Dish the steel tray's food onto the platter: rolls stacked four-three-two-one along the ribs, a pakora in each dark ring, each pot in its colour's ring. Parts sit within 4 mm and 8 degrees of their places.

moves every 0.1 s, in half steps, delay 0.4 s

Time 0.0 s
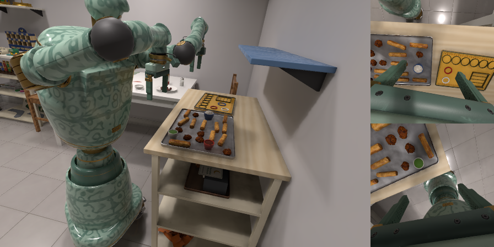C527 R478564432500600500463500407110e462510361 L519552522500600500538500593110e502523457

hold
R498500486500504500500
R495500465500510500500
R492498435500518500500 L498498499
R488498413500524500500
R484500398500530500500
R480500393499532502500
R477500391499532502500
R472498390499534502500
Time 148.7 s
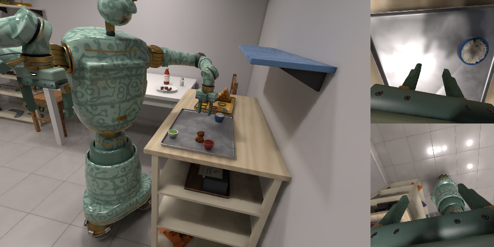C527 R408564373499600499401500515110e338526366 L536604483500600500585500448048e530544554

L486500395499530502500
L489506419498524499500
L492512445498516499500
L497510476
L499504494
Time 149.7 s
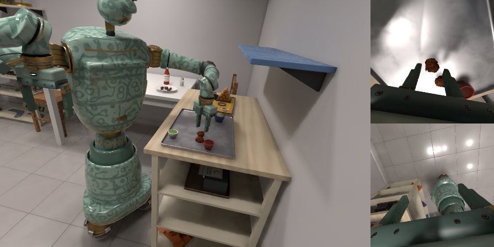C527 R408564373499600500401500515110e338526366 L531606447500600500561500421048e537549518

L498530499500500500497
L500522500500500500496
L502510501
L500502500498500499497
hold
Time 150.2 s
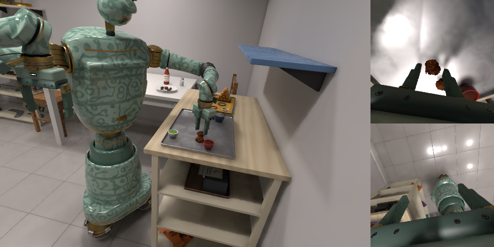C527 R408564373500600500401500515110e338526366 L530612446500600500561500421045e537552518

L499498502500500500497
hold
L500498500500500500497
L500500500
hold
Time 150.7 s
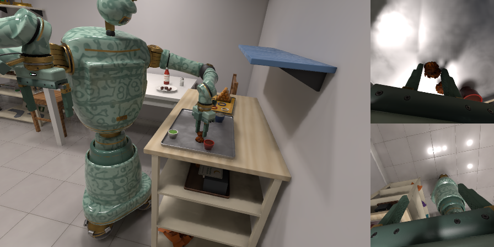C527 R408564373500600500401500515110e338526366 L530613446500600500561500420038e537552518

hold
L499478502
L499458504500502500500
L502448521500514500500
L504456542500526500500
L507472556500534500500
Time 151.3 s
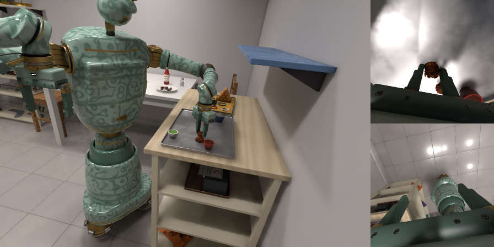C527 R408564373499600500401500515110e338526366 L530612446500600500561500421036e537552518

L507488559500538500500
L506498561502540501500
L506500561502538501500
L506500561500538500500
L506498561500538500500
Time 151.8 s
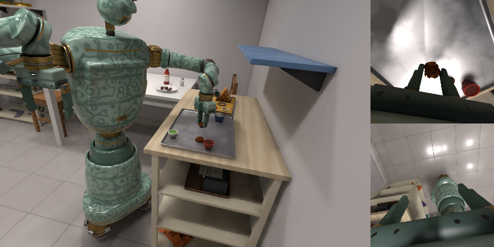C527 R408564373500600500401500515110e338526366 L532603457500600499541499409036e537546529

L506498561500540500500
L507500559500540500500
L506500561502540501500
L508498562502538501500
L506498561500538500500
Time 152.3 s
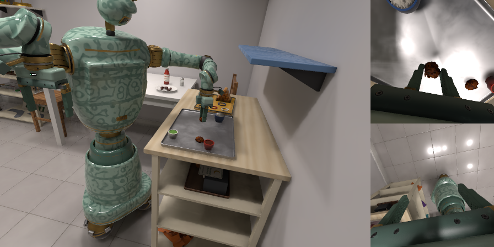C527 R408564373500600500401500515110e338526366 L533603471500600499510499401036e534543544

L507500559500538500500
L506500561500540500500
L506498561500540500500
L506498561500540500500
L508500562502538501500
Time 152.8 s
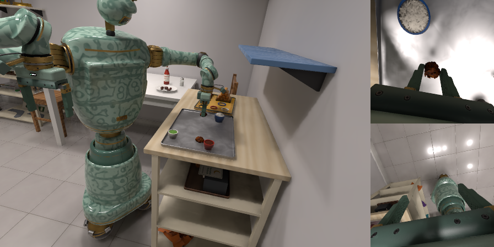C527 R408564373500600500401500515110e338526366 L535603486500600499475499403036e528541559

L506500561502538501500
L506500561500540500500
L506498561500540500500
L506498561500538500500e460498540
L507498559500538500500
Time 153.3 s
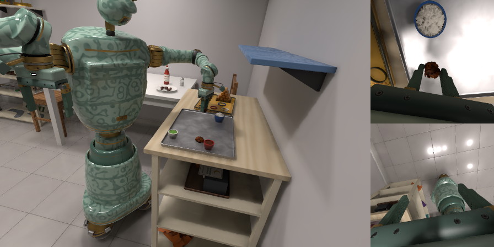C527 R408564373500600500401500515110e338526366 L537603502500600500443500418036e518539572

L507500559500540500500
L506500561500540500500
L506500561500540500500
L506498561500538500500
L508498562500538500500
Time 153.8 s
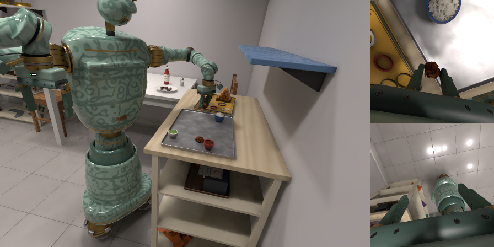C527 R408564373500600500401500515110e338527366 L539603517500600500418500443036e507537583

L507500559500540500500e459492523
L507500559500540500500e462494520
L507500559500540500500
L506500561502540501500
L506502561503538500500
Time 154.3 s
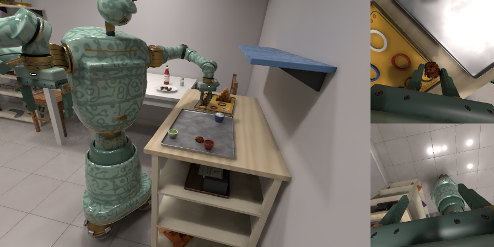C527 R408564373500600500401500515110e338527366 L541603535500600499402500479036e496534590

L507506556501536498500
L504516542500528500500
L502522528500518500500
L501516513500508500500
hold
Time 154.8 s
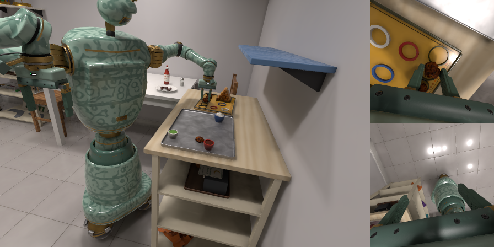C527 R408564373500600500401500515110e339527366 L543604550500600500401500513036e488531593

hold
hold
L498506499e503510500
L498514499
L500516500
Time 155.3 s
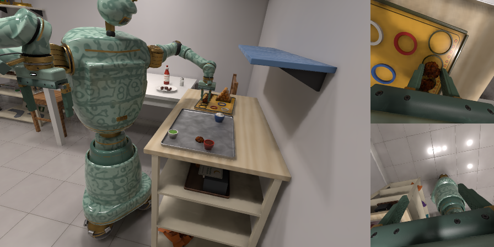C527 R408564373500600500401500515110e339527366 L544607554500600500402500521036e487530593

L500514500
L500512500
L500510500500500500510
hold
hold
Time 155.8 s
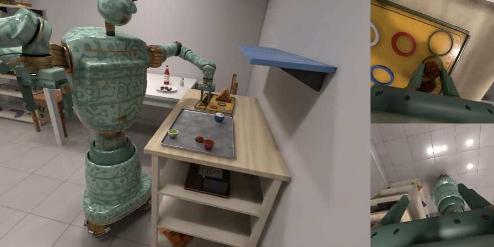C527 R408564373499600500401500515110e338527366 L543610554500600500402500521036e488532593

hold
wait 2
L498480499
L499460492500504500500
L494452459500514500500
L490456424500526500503e527500490
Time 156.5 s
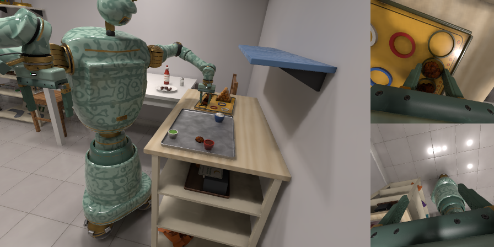C527 R408564373500600500401500515110e338527366 L544611554500600500402500521046e488532593

L488472399500534500500e548510480
L487490390500536500500
L483500388499536502500
L485500386499538502500
L486500385499538502500
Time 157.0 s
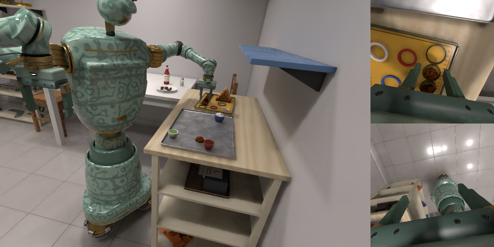C527 R408564373499600500401500515110e339527366 L542601540501600500407500537049e493531591

L486500385498538499500
L486500388498536499500
L485500386498538499500
L485500386500538500500
L485500386500538500500e564522398
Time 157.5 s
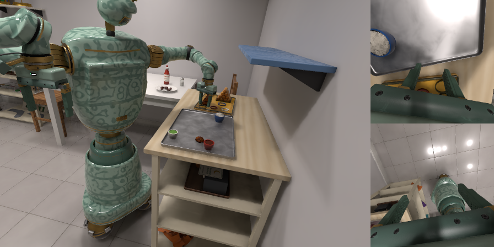C527 R408564373499600500401500515110e339527366 L538602508500600500427500568049e514536577

L486500388499538502500
L486498388497538500500
L485500386498536499500
L485500386498536499500
L485500386498538499500
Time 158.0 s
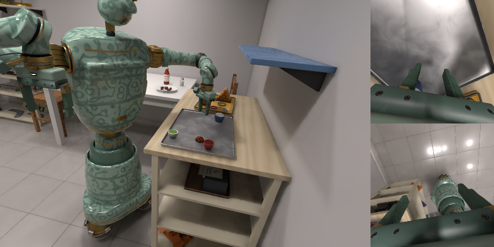C527 R408564373499600499401500515110e339526366 L534602481500600501451499587049e531543552

L485500389500538500500
L486500388500538500500
L487502393497536500500
L488508416497528500500
L492510445498518499500
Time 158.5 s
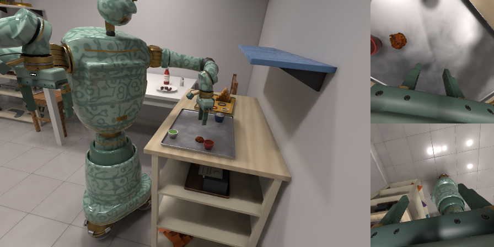C527 R408564373499600499401500515110e339526366 L530602451500600501483499598049e538545522

L497508473498508499500
hold
hold
hold
hold
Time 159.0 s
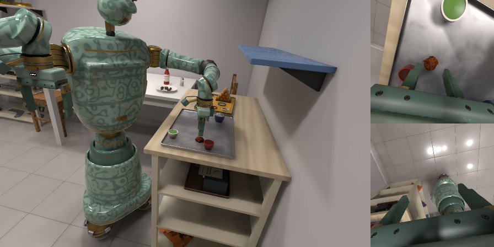C527 R408564373499600500401500515110e339526366 L527604432500600500504500600049e536546503

L502510501
L504524501
L503540500
L500544500500502500497
L499532502
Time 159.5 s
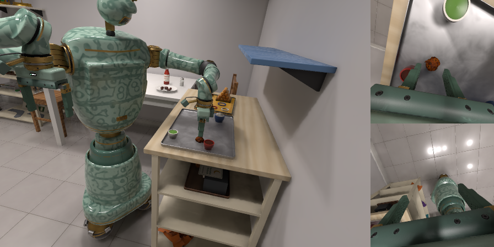C527 R408564373500600500401500515110e338527366 L528606432500600500504500600049e536546504

L499514502500500500497
hold
L500498500500500500497
hold
L500498500500500500497
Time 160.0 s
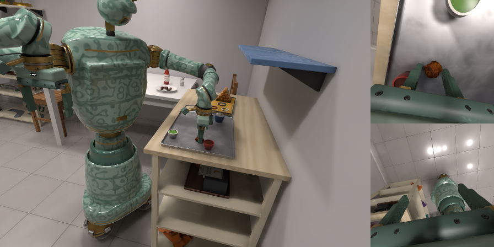C527 R408564373500600500401500515110e338527366 L528613432500600500504500600043e535550503

hold
hold
L499478502
L499458509498498499497
L504450539498488499496
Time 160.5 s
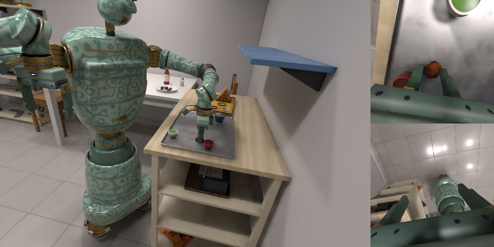C527 R408564373500600500401500515110e338527366 L528613432500600500504500600038e535550503

L508456576500476500508
L511472603502468501500
L511488613502464501500
L512498616502462501500
L512500616502462501500
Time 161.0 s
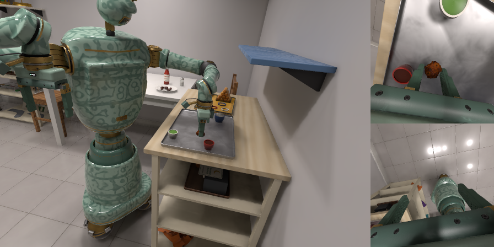C527 R408564373500600500401500515110e338527366 L529604442501600499493501600037e537546511

L513500617502462501500
L513500617500462500500
L512500616500462500500
L510500617502462501500
L510500617502464501500
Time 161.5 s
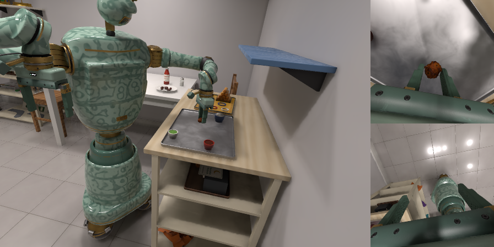C527 R408564373500600500401500515110e338527366 L532603469500600500464500593037e535544541

L512500616502464501500
L511500613502464501500
L513498614500462500500
L513498614501462498500
L511500613501464498500
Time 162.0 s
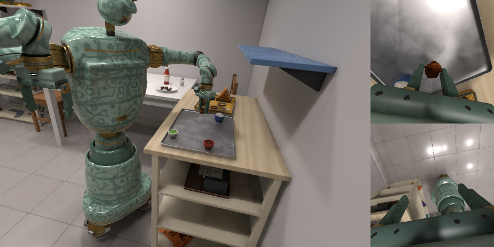C527 R408564373500600500401500515110e338527366 L535603499500600499435500576037e521540569

L511504613502464501500
L510508607502466501500e430484541
L507516581500474500500
L505522552500484500500
L503516524502492501500
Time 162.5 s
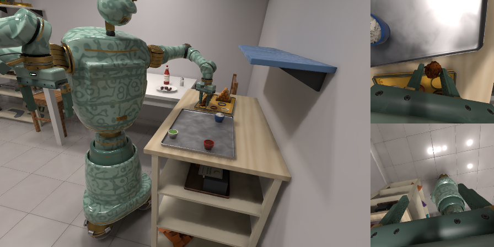C527 R408564373500600500401500515110e338527366 L539603528500600499414500551037e500531587

hold
L500498500501500498500
L498498499
hold
hold
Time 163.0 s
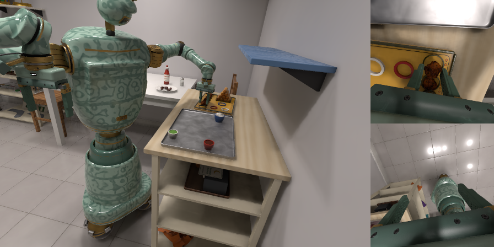C527 R408564373499600500401500515110e338526366 L540607541499600500408499538037e493531591

L500506500
L498514499
L498516499
L500514500
L500512500
L499510502500500500510
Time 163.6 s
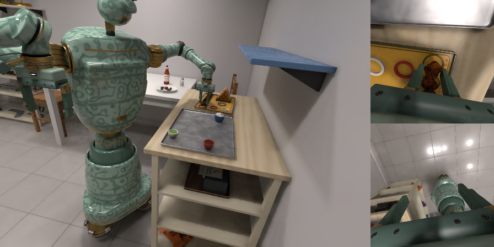C527 R408564373500600500401500515110e338526366 L540608540500600500408500538037e494531591

L499506502
hold
hold
hold
hold
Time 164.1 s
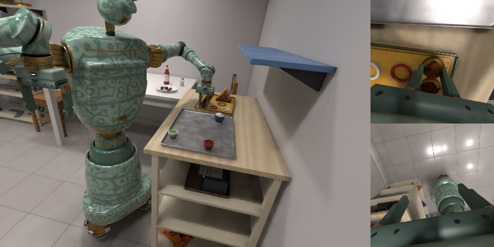C527 R408564373500600500401500515110e338526366 L540611541500600500408500538047e494531590

L500478497
L499454492500500500507
L499434470e504500498
L499428443
L498448413
L497476393
L497496386
